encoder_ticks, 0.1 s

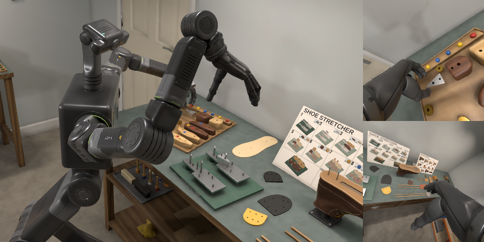R joints 129 48 -64 82 -94 115 -147, 421 -304 579, 0 0 -100, 100 0 0, 96, tips 15 -12 123, 21 106 124, 4 106 125, -13 107 122, -28 104 102. L joints 83 88 -102 77 64 -42 52, 405 697 76, 0 0 -100, -69 -73 0, 35, tips 15 -22 124, 24 -71 125, 6 -72 125, -10 -40 66, -22 -39 59. Torso joints 302. Base. Camera 212 -1266 1022, 7 88 -47, 100 -5 6
3511,2593,1316,2982,978,3359,377,96,15,-12,123,21,106,124,4,106,125,-13,107,122,-28,104,102,2993,3051,893,2919,2781,1567,2637,35,15,-22,124,24,-71,125,6,-72,125,-10,-40,66,-22,-39,59,302,0,0,2048

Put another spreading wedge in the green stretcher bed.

3511,2593,1316,2982,978,3359,377,96,15,-12,123,21,106,124,4,106,125,-13,107,122,-28,104,102,2991,3048,891,2919,2778,1568,2643,35,15,-22,124,23,-71,125,6,-71,125,-10,-40,65,-21,-39,59,302,0,0,2048
